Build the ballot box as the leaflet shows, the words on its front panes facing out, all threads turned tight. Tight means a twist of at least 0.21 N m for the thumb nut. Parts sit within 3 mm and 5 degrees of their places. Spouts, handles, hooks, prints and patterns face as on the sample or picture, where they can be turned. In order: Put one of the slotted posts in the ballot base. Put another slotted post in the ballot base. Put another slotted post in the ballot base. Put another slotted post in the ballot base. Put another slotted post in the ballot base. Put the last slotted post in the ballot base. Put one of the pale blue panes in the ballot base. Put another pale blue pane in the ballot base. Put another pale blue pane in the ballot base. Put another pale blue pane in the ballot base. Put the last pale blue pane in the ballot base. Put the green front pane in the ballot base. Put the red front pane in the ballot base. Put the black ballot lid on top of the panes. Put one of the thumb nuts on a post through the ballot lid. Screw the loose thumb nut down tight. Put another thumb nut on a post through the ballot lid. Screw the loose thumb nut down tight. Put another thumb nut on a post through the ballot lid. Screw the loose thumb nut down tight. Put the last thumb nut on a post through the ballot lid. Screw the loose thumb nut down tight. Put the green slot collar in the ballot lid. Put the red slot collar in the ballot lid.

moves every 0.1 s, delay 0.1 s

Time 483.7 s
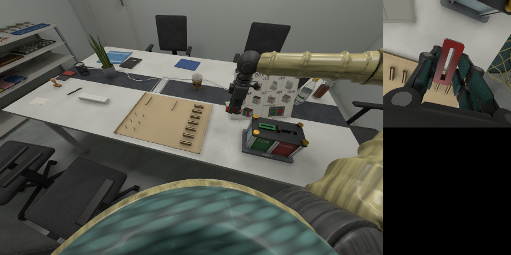C551 R561621379499600501476500403031e662550315 E485551

R551500481
R552501481499501499500
R552501481500502499500
R551501481
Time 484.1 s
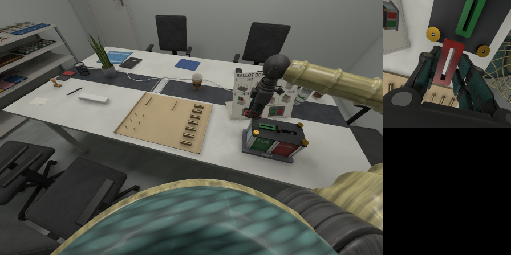C551 R583621370499600501474501403031e675572293 E485551

R551501481
R551501481499501499500
R551501481
R551500481499501498500
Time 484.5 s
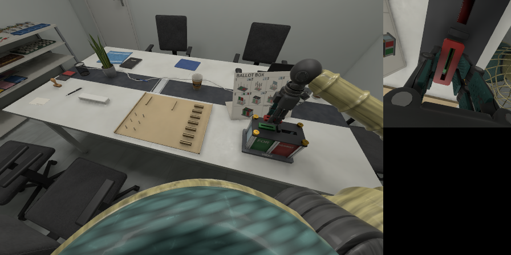C551 R606621362499600501473500404031e679597272 E485551

R547501483
R537505486e499520469
R527510490e502504472
R516513494e503494480
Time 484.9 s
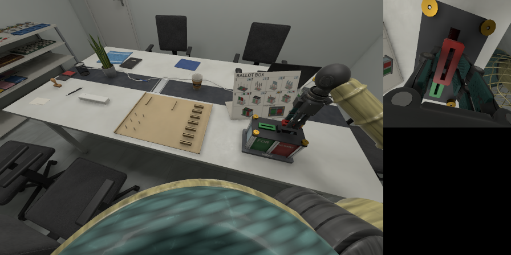C551 R622624356500600500472500404031e678607258 E485551

R506512497500500500500e503490487
R501507499e502492493
R500502500
hold
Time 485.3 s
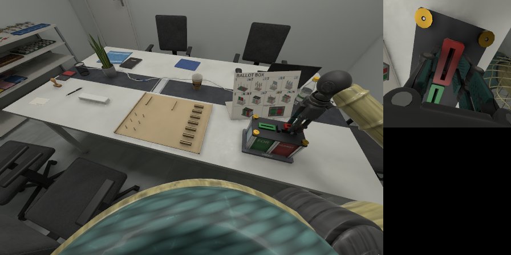C551 R624627355500600500473500404031e679604254 E485551

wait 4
R498499499
hold
hold
hold
R500504500502500497500
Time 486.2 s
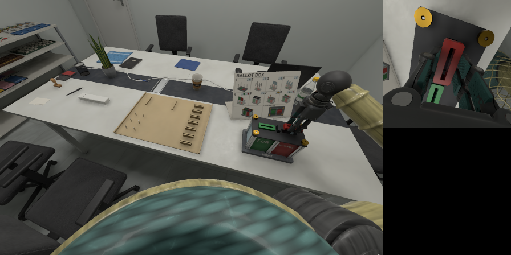C551 R624627355500600500472500404031e679604254 E485551

R500508500504500495500e502494493
R499509499506500494500e503489489
R499509498506500493500
R499508499504500495500
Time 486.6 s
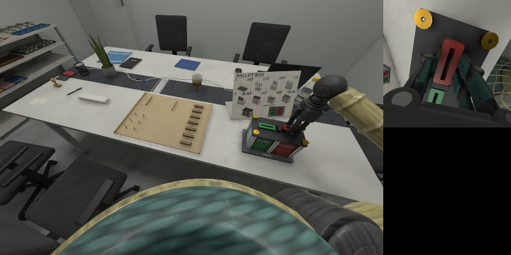C551 R624631355508599507473508404031e680601251 E485551

R500505500
R499503499
R499503498
R498503498
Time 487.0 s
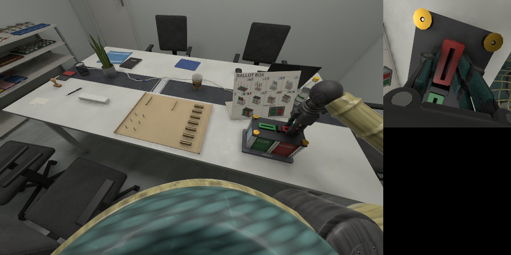C551 R624632355510599509473512404031e680601250 E485551

R498503498
R498501499
R497501499
R498501500497500502500
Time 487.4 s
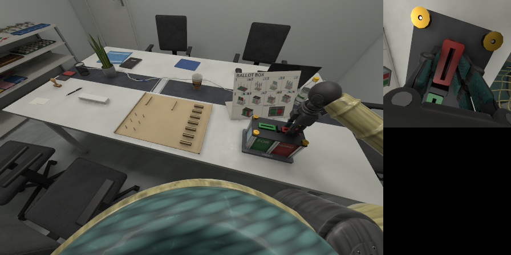C551 R624633354511599509473512404031e680601250 E485551

R498502500495500505500
R499502501494500506500
R500503501494500506500
R500504500495500504500
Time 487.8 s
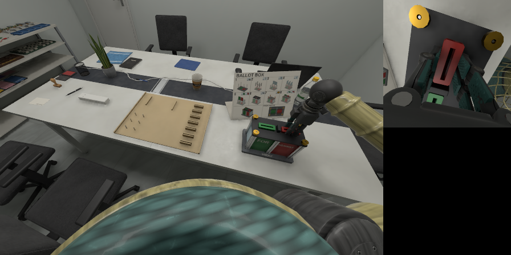C551 R624634355504600502472503404031e680600252 E485551

R499505500
R499505500
R499506500
R500507500500500500500
